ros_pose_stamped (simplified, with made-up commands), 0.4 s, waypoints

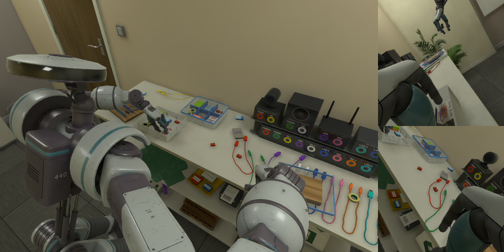R 392 -567 164, 1 -1 -100, 87 50 0, 19, tips 21 31 153, 23 86 155, 9 55 93. L 558 87 38, 0 -39 -92, -1 92 -39, 25, tips 21 -27 153, 22 -90 155, 9 -54 93. Base. Camera -162 -666 943, 60 46 -65, 58 -82 -5
right_pose: {position: {x: 0.3918, y: -0.5672, z: 0.1642}, orientation: {x: 0.502, y: 0.865, z: -0.002, w: 0.006}}
right_gripper: {position: 0.0189}
right_thumb: {thumb_x: 0.0214, thumb_y: 0.0308, thumb_z: 0.1534}
right_index: {index_x: 0.0226, index_y: 0.0856, index_z: 0.1547}
right_middle: {middle_x: 0.0085, middle_y: 0.0546, middle_z: 0.0931}
left_pose: {position: {x: 0.5579, y: 0.0868, z: 0.0378}, orientation: {x: 0.004, y: -0.980, z: 0.200, w: 0.001}}
left_gripper: {position: 0.0246}
left_thumb: {thumb_x: 0.0214, thumb_y: -0.0267, thumb_z: 0.1531}
left_index: {index_x: 0.0220, index_y: -0.0895, index_z: 0.1545}
left_middle: {middle_x: 0.0089, middle_y: -0.0539, middle_z: 0.0927}
base: {forward: 0.0000, left: 0.0000, turn_left: 0.000}

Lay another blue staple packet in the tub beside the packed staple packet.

right_pose: {position: {x: 0.3919, y: -0.5672, z: 0.1637}, orientation: {x: 0.502, y: 0.865, z: -0.002, w: 0.006}}
right_gripper: {position: 0.0188}
right_thumb: {thumb_x: 0.0216, thumb_y: 0.0306, thumb_z: 0.1534}
right_index: {index_x: 0.0221, index_y: 0.0853, index_z: 0.1547}
right_middle: {middle_x: 0.0085, middle_y: 0.0545, middle_z: 0.0932}
left_pose: {position: {x: 0.5674, y: 0.0845, z: 0.0379}, orientation: {x: 0.004, y: -0.980, z: 0.200, w: 0.001}}
left_gripper: {position: 0.0250}
left_thumb: {thumb_x: 0.0215, thumb_y: -0.0267, thumb_z: 0.1531}
left_index: {index_x: 0.0216, index_y: -0.0899, index_z: 0.1546}
left_middle: {middle_x: 0.0089, middle_y: -0.0540, middle_z: 0.0929}
base: {forward: -0.0001, left: -0.0001, turn_left: 0.000}
